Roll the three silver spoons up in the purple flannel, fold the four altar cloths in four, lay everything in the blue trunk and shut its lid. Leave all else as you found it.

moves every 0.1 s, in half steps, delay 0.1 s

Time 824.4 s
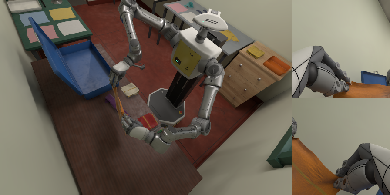C557 R471662371463581454449441437000t517543635i526555636m507551635r489546560e483606490 L493663320438531572568567529000t517457636i527445636m507447637r489454560e616692325

Rt502517494 Lt502481494
Rt502517494 Lt502481493
Rt502517494 Lt502482493
Rt502517494 L503498502t502482494
Rt502517494 Lt502481494
Rt502517494 Lt502481494
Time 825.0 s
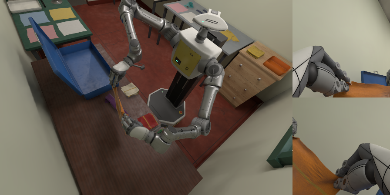C557 R471662371463581454449441437000t517543635i526555636m507551635r489546560e483606490 L493663320438531572568567529000t517457636i527445636m507447637r489454560e616692325

Rt502517494 Lt502481494
Rt502517494 Lt502481493
Rt502517494 Lt502481493
Rt502517494 Lt502482494
Rt502517494 Lt502481494
Rt502517494 Lt502481494
Rt502517494 Lt502481494
Rt502517494 Lt502482493
Rt502517494 Lt502482493
Rt502517494 Lt502482494
Rt502517494 Lt502481494
Rt502517494 Lt502481494 B501500502
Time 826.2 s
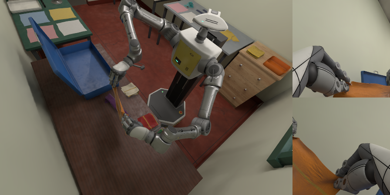C557 R471662371463581454449441437000t517543635i526555636m507551635r489546560e483606490 L493663320438531572568567529000t517457636i527445636m507447637r489454560e616692325

Rt502517494 Lt502481494 B508501509
Rt502517494 Lt502481494 B519504521
Rt502517494 L498500496t502481493 B530506533
Rt502517494 Lt502482493 B538508542
Rt502517494 Lt502482493 B542509547
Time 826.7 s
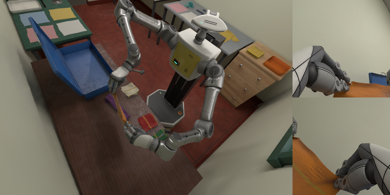C557 R472663350467581451455441433000t517544635i526555636m507551635r489546560e474606470 L498663301432531566566567535000t517457636i527445636m507447637r489454560e621692317

Rt502517494 Lt502481494 B543510548
Rt502517494 Lt502481494 B539509544
Rt502517494 Lt502481493 B532507536
Rt502517494 Lt502481493 B521504525
Rt502517494 Lt502481493 B510502512
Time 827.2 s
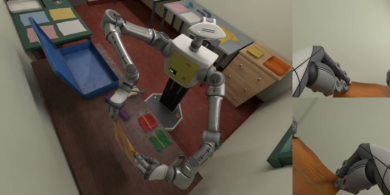C557 R479663314474581447465441427000t517544635i526555636m507552635r489546560e463606434 L512664269423531556560567544000t517458636i526445636m507447636r489454560e631692304

Rt502517494 Lt502481493
Rt502517494 Lt502481493
Rt502517494 Lt502481493
Rt502517494 Lt502481494
Rt502517494 Lt502481494
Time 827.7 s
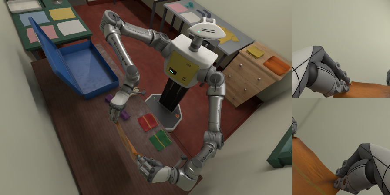C557 R480662314474581447465441427000t517544635i526555636m507552635r489546560e463606433 L513663270423531556560567544000t517458636i526445636m507448636r489454560e631692303

Rt502517494 Lt502481494
Rt502517494 Lt502481493
Rt502517494 Lt502481493
Rt502517494 Lt502481493
Rt502517494 Lt502481493
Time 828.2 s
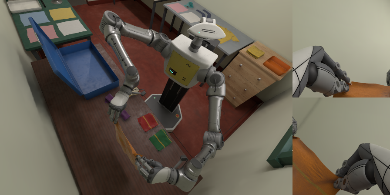C557 R480662314474581447465441427000t517544635i526555636m507552635r489546560e463606433 L513663269423531556559567544000t517458636i526445636m507447636r489454560e631692303

Rt502517494 Lt502481493
Rt502517494 Lt502481493
Rt502517494 Lt502481494
R500502503t502517494 L500502503t502481494
R496510502501500498500t502517494 L497510500500498497500t502481494
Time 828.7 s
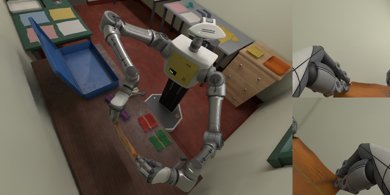C557 R480663314474581447465441427000t517544635i526555636m507552635r489546560e463606433 L513663269423531556560567544000t517458636i526445636m507447636r489454560e631692303

R493516499504500498500t502517494 L494516501501498496500t502481493
R493518499504500498500t502517494 L493518499499498494500t502481493
R494518498504500498500t502517494 L494518498499498494500t502481493
R496518499504500498500t502517494 L496518499499498494500t502481493
R496518499t502517494 L496518499501498496500t502481493
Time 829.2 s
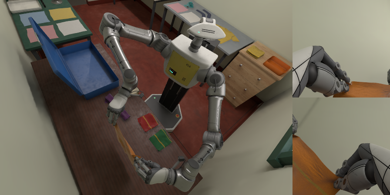C557 R478668313476583450464444425000t517544635i526555636m507552635r489546560e463608432 L511669268424535555562564546000t517458636i526445636m507448636r489454560e631693303

R493518499504500498500t502517494 L496518499501498496500t502481494
R493518499t502517494 L496516499499498494500t502481494
R493518499504500498500t502517494 L496516499499498494500t502481494
R493520499t502517494 L494516498499498494500t502481493
R493518499504500498500t502517494 L494518498499496494500t502481493
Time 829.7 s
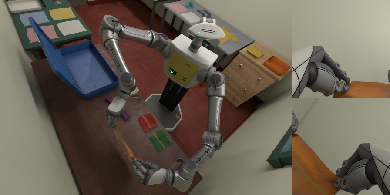C557 R476673312477585453463447423000t517544635i526555636m507552635r489546560e462610430 L510674267425538554564561547000t517457636i526445636m507447636r489454560e630693304

R493518499504500498500t502517494 L494518498499496494500t502481493
R494518501504500498500t502517494 L496518499t502481493
R496514502t502517494 L497512500500498497500t502481493
Rt502517494 L500506500t502481494
Rt502517494 Lt502481494
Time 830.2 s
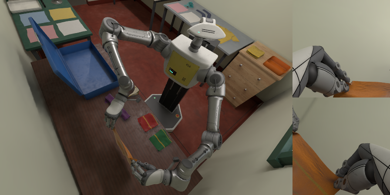C557 R475678312478587455463450422000t517544635i526555636m507552635r489546560e462612429 L508678266425540552565559548000t517458636i526445636m507448636r489454560e630693304

Rt502517494 Lt502481494
Rt502517494 Lt502481493
Rt502517494 Lt502481493
Rt502517494 Lt502481493
Rt502517494 Lt502481493
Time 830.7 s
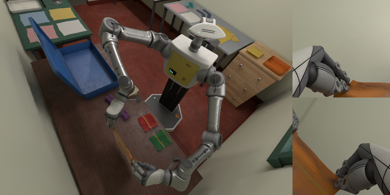C557 R475677312478587455463450422000t517544635i526555636m507552635r489546560e462612429 L508678266424540552565559548000t517457636i526445636m507448636r489454560e630693304

Rt502517494 Lt502481493
Rt502517494 Lt502481494
R503504505504500498500t502517494 L505502507499500494500t502481494
R510516510508500496500t502517494 L511512511500496487500t502481494
R516524512509500495500t502517494 L517518514501494483500t502481493
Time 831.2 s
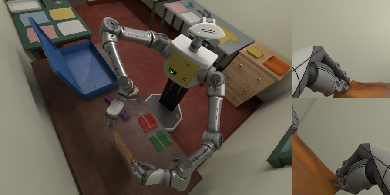C557 R476679312479588457462453421000t517544635i526555636m507552635r489546560e463612428 L509680267426543551567556549000t517457636i527445636m507447636r489454560e633693303

R518528516509500495500t502517494 L520522516501494483500t502481493e537482491
R518526516t502517494 L520522516500496487500t502481493e532486495
R518526516504500498500t502517494 L520522516t502481493
R519526518t502517494 L520522516500500497500t502481494
R521526519t502517494 L520524516t502481494
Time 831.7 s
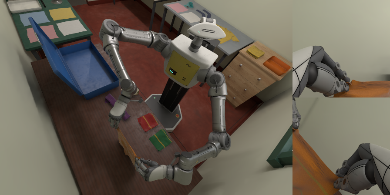C557 R481687316482591462461458418000t517544635i526555636m507552635r489546560e462614427 L514687271428550549570550551000t517457636i526445636m507447636r489454560e642691303

R521526519t502517494 L522524517t502481494
R521524519t502517494 L524524519t502481493
R522524520t502517494 L522522517t502481493
R522524520t502517494 L522522517t502482493
R521524519t502516494e500514490 L524522519t502481494
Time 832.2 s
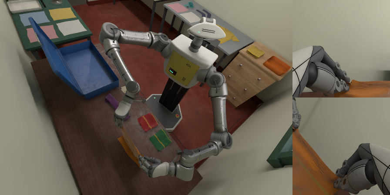C557 R486694320482591462461458418000t517544635i526555636m507552635r489546560e461618425 L520694275429550549570549552000t517457636i526445636m507447636r489454560e649695306

R521522519t502517494e500514490 L524522519t502481494
R522522520t502516494e500514490 L524524519t502481494
R522524520t502516494 L522524517t502481493
R521526519t502516494 L522524517t502482493
R521526519t502516494 L522524517t502482493
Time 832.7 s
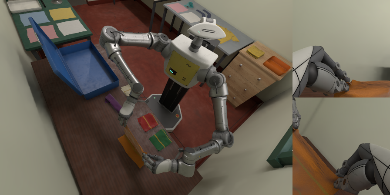C557 R492700324482591462461458418000t517544635i526555636m507552635r489546560e461622423 L526700279429550549570549551000t517457636i527445636m507447636r489454560e655699309

R521524519t502517494 L522522517t502481494
R520524520t502517494 L522522517t502481494
R521524519t502516494 L522522517t502481494
R521524519t502516494 L522524517t502481493
R521524519t502516494 L522524517t502481493
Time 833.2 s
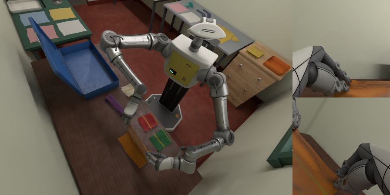C557 R497707328482591462461458418000t517544635i526555636m507552635r489546560e461627420 L531707283429550549570549552000t517457636i527445636m507447636r489454560e661703314

R521524519t502517494 L522524517t502481493e517512514
R521524519t502517494 L522524517t502481494
R521526519t502516494 L522524517t502481494
R521526519t502516494 L522524517t502481494
R520524520t502517494 L522524517t502481493
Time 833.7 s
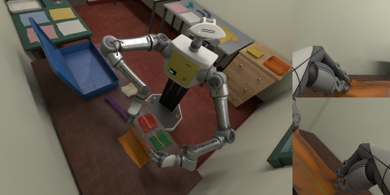C557 R503714332482591462461458418000t517544635i526555636m507552635r489546560e462633417 L537714287429550549570550552000t517457636i527445636m507447637r489454560e666707318

R515518517t502517494 L517518514t502482493
R508508509t502516494 Lt502482493
R502502504t502516494 L502498504t502481494
Rt502516494 Lt502481494
Rt502517494 Lt502481494
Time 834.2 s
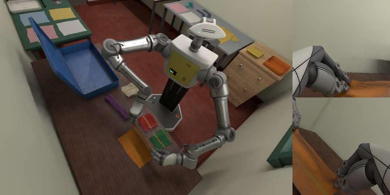C557 R505717334482591462461458418000t517544635i526555636m507551635r489546560e462636416 L539717289429550549570549551000t517457636i526445636m507447637r489454560e668708320

Rt502517494 Lt502481493
Rt502517494 Lt502481493
Rt502517494 Lt502481493
Rt502516494 Lt502481494
R496500499504500498500t502516494 L497500498502498494500t502481494
R490506490514500496500t502517494 L493504492506496487500t502481494
R485510483519502492500t502517494 L489508489508496483500t502481493
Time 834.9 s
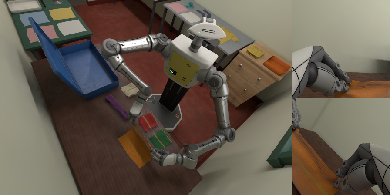C557 R505717333483592464460460417000t517544635i526555636m507552635r489546560e463635416 L538717288430551549571547553000t517457636i527445636m507447637r489454560e668705318

R485510480520502490500t502516494 L488510486508496481500t502482493
R484512482520502490500t502516494 L488512486508496481500t502482493
R484512482519500489500t502516494 L490512487508494481500t502481494
R485514483517500491500t502516494 L489514489509496482500t502481494
R485514483517502491500t502516494 L487514487508496483500t502481494e479472475
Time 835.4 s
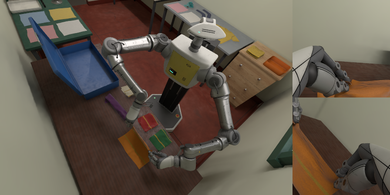C557 R501721329490598481456479413000t517544635i526555636m507552635r489546560e464632414 L536721284437558551575530559000t517457636i526445636m507447636r489454560e665697311

R485518483516502492500t502516495e512496481 L487514487508496483500t502482494e475476477
R485518483515500491500t502516495 L488516486506496482500t502482494
R485516483515500491500t502516495 L487516487505496484500t502482494
R485518483515502491500t502516495 L486516489505496484500t502482494
R485518483516502492500t502516494 L487516487508498483500t502482494
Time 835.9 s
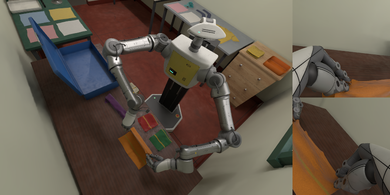C557 R498726324497600496454495411000t517544635i526555636m507552635r489546560e467632410 L532726281444563554577514563000t517457636i527445636m507447637r489454560e659693307

R487518484516502492500t502516494 L487518487508498483500t502482494
R487518484515500491500t502516494 L489518489507498485500t502482494
R486520486515500491500t502516494 L487516487507498485500t502482494
R487520484513502493500t502516494 L487518487506498482500t502482494
R488522486513502493500t502516494 L486518489506498482500t502482494
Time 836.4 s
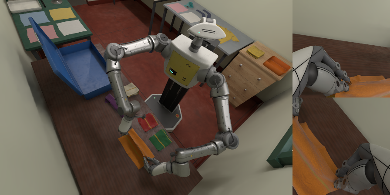C557 R494732320505599510453511412000t517544635i526555636m507552635r489546560e469637406 L529732277452566558577499564000t517457636i527445636m507447637r489454560e651691304

R486520486513500493500t502516494 L489518489507500485500t502482494
R487520487515500491500t502516494 L490518490507500485500t502482494
R487520487513500493500t502516495 L489518491507498485500t502482494
R489522489512500491500t502516495 L490520490507498485500t502482494
R487522487512500491500t502516494 L490518490507498485500t502482494
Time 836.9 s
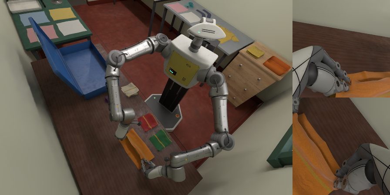C557 R491738316512597523454526415000t517545635i526555636m507552635r489546560e472646402 L526738274461568563575483564000t517457636i527445636m507447637r489454560e642689302

R489522489513500493500t502516494 L489518491507498485500t502482494
R491516493508500496500t502515494 L493514492503500490500t502482494
R497508500504500498500t502516494 L497504498499500494500t502482494
R500500503500500500500t502516494 Lt502482494
Rt502516494 Lt502482494
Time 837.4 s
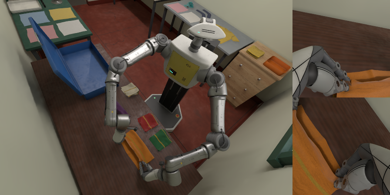C557 R489742314516594531456535417000t517545635i526555636m507552635r489546560e475652399 L525741272467568565572474564000t517457636i527445636m507447637r489454560e636688301

Rt502516494 L502498504500500500500t502482494
Rt502516494 Lt502482494
Rt502516494 Lt502482494
Rt502516494 Lt502482494
Rt502516494 Lt502482494
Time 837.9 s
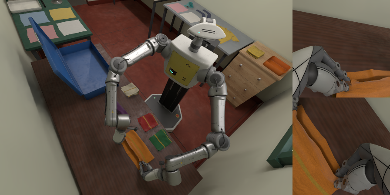C557 R490742314516594530455534417000t517545635i526555636m507552635r489546560e475652399 L525741272467568565572474564000t517457636i527445636m507447636r489454560e636688301

Rt502516494 Lt502482494
Rt502515495 L499498502t502482494
Rt501510497i498494498m500497498r500499503 Lt501487496i498507498m499504497r500501503
R499498502t501505498i499497498m500500499r500497507 L497496500t501493498i499504499m500501498r500503507
Rt500498500i500504500m500507500r500498507 Lt500500499i499498499m500495499r500502507
Rt500501499i500500499m500503500r500499506 L499498502t501497499i498501499m500498499r500501506
R499498504t500499499i500505499m500506500r500500505 L499498502t500499498i499497499m500496499r500500505
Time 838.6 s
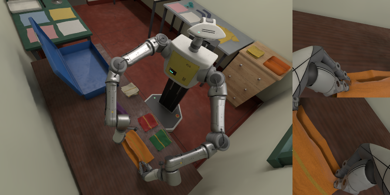C557 R489742314516594530455534417000t517542635i526555636m507556635r489544567e475652399 L524741271467568565572474564000t517458636i526445636m507444636r489456567e635688301

R498498503t500502499m500501500 L497498500t501496498i500497499m500499499
R499498502t500498499i500511499m500504500 L497496500t500500498i500493498m500496499
Rt500498500i500505499m500501500 L497498500t500500499i500495498m500498500
R499498502499500502500t499495500i500504500m500505500 L497496500t499504500i500494500m500496501
R499498502i500500501 Lt499505501i500497501m500496501
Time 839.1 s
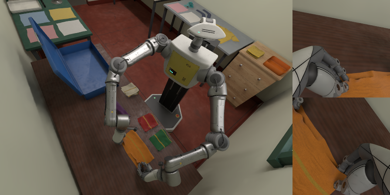C557 R489742313516594530455534417004t517541634i526564635m507560635r489544571e475652399 L524742271467568565572474564002t517457633i525438634m507440635r489456571e634688301

R499498502497500500500t499495500i500502501m500505500 L496496502t499507500i500496501m500495500
R499498502i500501500 L496498502t499504501i500499501m500497500
R496498502497502500500t499495500i500503500m500504500 L497498500499500502500t499505500i500497500m500495500
R497498500t500498500i500501500m500502500 L497498500t500502500m500497500
R497496500496500502500t499496500i500504500m500504500 L497498500496500502500t499505500i500495500m500495500
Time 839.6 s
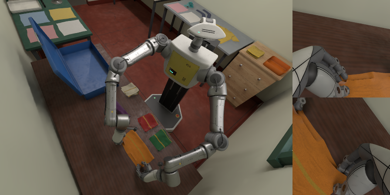C557 R488742313516595528455532417016t516534634i526566635m507567635r489544571e475652399 L523742270466568565573475564015t516465634i525434635m507433635r489456571e633689301

R497496500t500499500i500502500m500502500 L497496500t500502500i500499500m500499500
R496498502495500503500t499496500i500505500m500505500 L497496500496500502500t499504500i500496500m500496500
R496498499495500503500t500498500i500502500m500502500 L496496499496500502500t500502500i500499500m500499500
R496498499495500503500t499495500i500505500m500504500 L496498499496500502500t499505500i500495500m500495500
R496498499496500502500i500504500m500503500 L494496498496500502500
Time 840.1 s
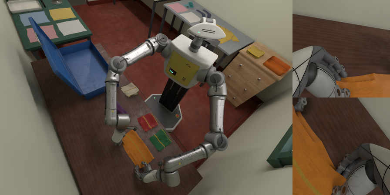C557 R487742312513596525454528416024t515530634i526571635m507571635r489544571e474651399 L522742269466570563573478565024t515470634i525429635m507429635r489456571e633689302

R494498498493500502500m500503500e502498497 L492496497495500503500
R490496497491500505500 L491496495493500505500
R487496494489500507500t500499500 L488498493492500507500
R486496492488500506500 L486498492492500507500
R485496490488500506500 L482498491489500507500
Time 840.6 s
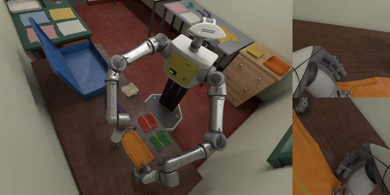C557 R485742310510598518453520414031t515527634i526575635m507575635r489544571e474649400 L519742267463572559574484565031t515473634i525426635m507426635r489456571e631690302

R485498490488500506500 L483498489489500507500
R483498489488500506500 L483498489489500507500
R483498489489500507500 L483496489489500507500
R482496491491500505500 L482496491489500507500
R483492489492500504500 L483492489489500507500
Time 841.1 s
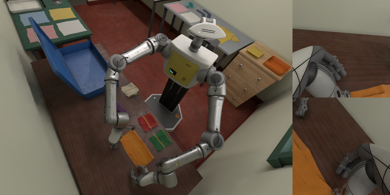C557 R480742306504600508452509413031t515527634i526575635m507575635r489544571e473648400 L515742263458574553575495566031t515473634i525426635m507425635r489456571e627691303

R483486489495500503500 L485484490488500506500
R486478492495500503500 L485476493488500506500
R492472497 L491468498489500504500
R497464500497502500500 L499462502486498504500e512486491
R502454504500506500500 L501450506486498504500
